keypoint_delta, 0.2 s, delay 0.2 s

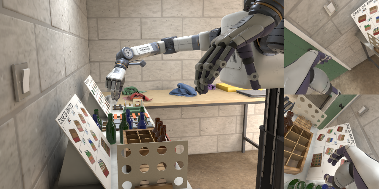R -123 224 1132, -15 99 -6, -19 -9 -98, 31, tips 15 24 124, 23 70 126, 7 69 126, -10 41 66, -21 40 59. L 171 78 491, 0 100 0, 99 0 13, 96, tips 15 12 123, 21 -106 124, 4 -106 125, -13 -107 122, -28 -104 102. Base. Camera 467, 0 19 98, 100 2 0

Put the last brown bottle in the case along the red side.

R430501521517502498473496508t500499500i500500500m500500500r500500499l500500500 L500500500
